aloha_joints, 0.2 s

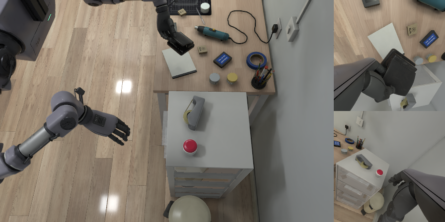R joints 5 70 134 -126 80 -138, 387 -303 410, 0 0 -100, 100 0 0, 96, tips 15 -12 123, 26 105 124, 5 106 125, -16 106 122, -40 102 103. L joints 7 32 94 73 -76 130, 530 304 241, 57 -82 -10, 17 1 98, 3, tips 16 -39 123, 21 -59 126, 5 -56 126, -11 -50 122, -29 -52 109. Torso joints 667. Base. Camera 684 -644 1353, -10 42 -90, 99 16 -4
[0.126, 0.554, 1.643, 1.281, -1.322, 2.275, 0.03, 0.016, -0.039, 0.123, 0.021, -0.059, 0.126, 0.005, -0.056, 0.126, -0.011, -0.050, 0.122, -0.029, -0.052, 0.109, 0.083, 1.219, 2.340, -2.201, 1.390, -2.415, 1.00, 0.015, -0.012, 0.123, 0.026, 0.105, 0.124, 0.005, 0.106, 0.125, -0.016, 0.106, 0.122, -0.040, 0.102, 0.103, 0.667, 0.000, 0.000, 0.000]

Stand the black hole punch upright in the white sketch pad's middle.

[0.115, 0.512, 1.509, 1.275, -1.273, 2.131, 0.00, 0.018, -0.070, 0.107, 0.019, -0.033, 0.114, 0.005, -0.044, 0.119, -0.012, -0.051, 0.122, -0.029, -0.052, 0.109, 0.085, 1.216, 2.340, -2.203, 1.392, -2.417, 1.00, 0.015, -0.012, 0.123, 0.026, 0.105, 0.124, 0.005, 0.106, 0.125, -0.016, 0.106, 0.122, -0.040, 0.102, 0.103, 0.668, 0.000, 0.000, 0.000]
